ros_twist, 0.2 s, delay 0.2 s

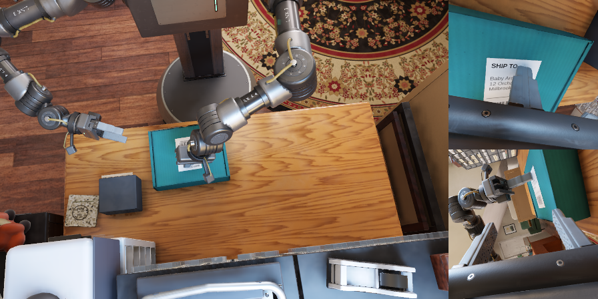R 467 -266 141, 34 92 -18, -7 -16 -98, 80. L 568 -75 80, 1 -38 -93, 3 -93 38, 0. Base. Camera 862 39 1160, -29 1 -96, 12 99 -3

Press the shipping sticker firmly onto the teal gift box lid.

right_twist: {linear: {x: 0.000, y: 0.000, z: 0.000}, angular: {x: 0.00, y: 0.00, z: 0.00}}
right_gripper: {position: 0.080}
left_twist: {linear: {x: -0.045, y: 0.000, z: 0.006}, angular: {x: 0.00, y: 0.00, z: 0.00}}
left_gripper: {position: 0.000}
cmd_vel: {linear: {x: 0.000, y: 0.000}, angular: {z: 0.00}}
